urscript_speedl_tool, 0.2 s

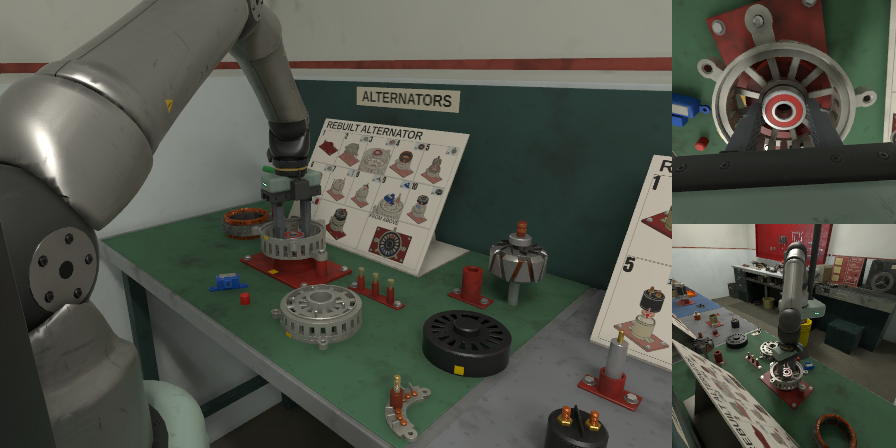R -90 325 906, 0 100 0, 83 0 56, 46. Base. Camera 404, 0 32 95, 100 1 0

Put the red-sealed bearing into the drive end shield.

speedl(in_tool([0.001, 0.001, 0.025, 0.00, 0.00, 0.00]), a=5)
rq_move(172)
set_base([0.000, 0.000, 0.00])
